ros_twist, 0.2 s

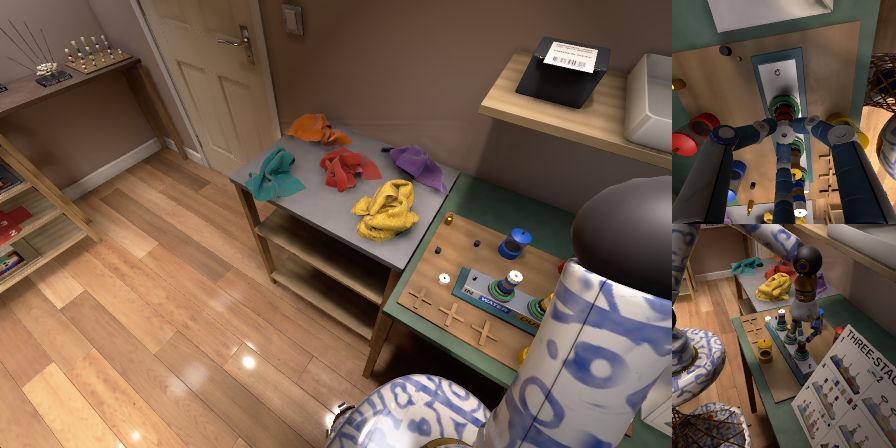R 469 -151 131, 0 -1 -100, -77 63 -1, 20, tips 0 -17 146, 16 9 146, -16 9 146. Base. Camera 4 192 683, 53 34 -78, 54 -84 0

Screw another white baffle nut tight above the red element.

twist: {linear: {x: 0.002, y: -0.003, z: 0.004}, angular: {x: 0.00, y: -0.02, z: -0.06}}
gripper: {position: 0.006}
thumb: {thumb_x: 0.000, thumb_y: 0.000, thumb_z: 0.000}
index: {index_x: 0.000, index_y: 0.000, index_z: 0.000}
middle: {middle_x: 0.000, middle_y: 0.000, middle_z: 0.000}
cmd_vel: {linear: {x: 0.000, y: 0.000}, angular: {z: 0.00}}
